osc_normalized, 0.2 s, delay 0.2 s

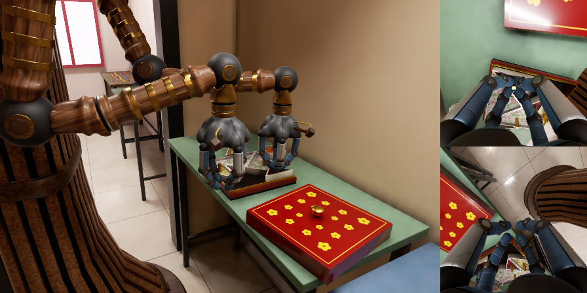R 372 -241 121, 0 0 -100, -31 95 0, 22, tips 0 -21 179, 21 0 179, 0 21 179, -21 0 179. L 608 -101 72, -1 1 -100, -37 -93 -1, 6, tips 0 13 178, 12 0 178, 0 -12 179, -13 0 178. Camera 164 -877 476, 28 89 -36, 95 -30 0

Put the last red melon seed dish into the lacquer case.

[0.000, 0.000, 0.000, 0.000, 0.000, 0.000, 0.77, 0.000, 0.000, 0.000, 0.000, 0.000, 0.000, 0.000, 0.000, 0.000, 0.000, 0.000, 0.000, 0.001, 0.000, -0.028, 0.000, 0.000, 0.000, 1.00, 0.000, 0.000, 0.000, 0.000, 0.000, 0.000, 0.000, 0.000, 0.000, 0.000, 0.000, 0.000]
